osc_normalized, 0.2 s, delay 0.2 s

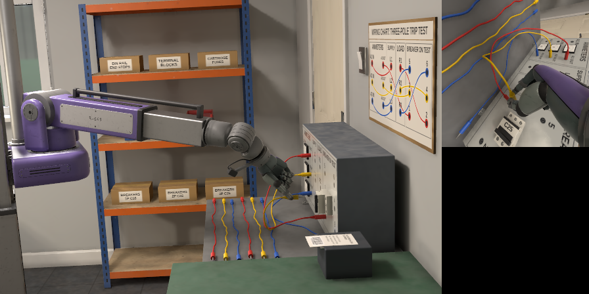R 665 -448 928, 45 -55 -70, 49 81 -31, 0, tips 15 35 122, 16 58 121, 7 33 70, -7 29 64, -17 31 57. Base. Camera -71 -1974 1391, 32 93 -18, 94 -34 -5

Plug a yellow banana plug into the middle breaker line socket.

[0.043, -0.015, -0.001, -0.009, 0.009, 0.055, 1.00, 0.000, 0.000, 0.000, 0.000, 0.000, 0.000, 0.000, 0.000, 0.000, 0.000, 0.000, 0.000, 0.000, 0.000, 0.000, 0.000, 0.000, 0.000]
